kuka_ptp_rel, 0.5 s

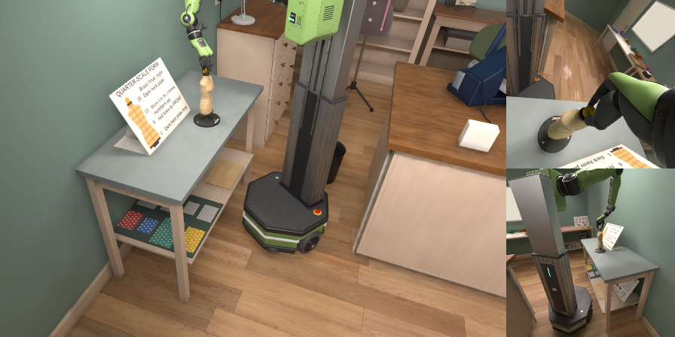R joints -55 128 106 34 46, 372 -293 1056, 1 1 -100, -6 100 1, 9, tips 10 30 124, 15 64 125, 7 45 63, -11 43 55. Torso joints 861. Base. Camera 1220 1092 1811, -50 -59 -64, -79 61 6

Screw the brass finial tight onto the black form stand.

PTP_REL {A1 1.07, A2 -3.02, A3 1.12, A4 -2.44, A5 3.69}
GRIP(0.0)
SET_thumb({thumb_x 1.7, thumb_y 0.2, thumb_z -0.2})
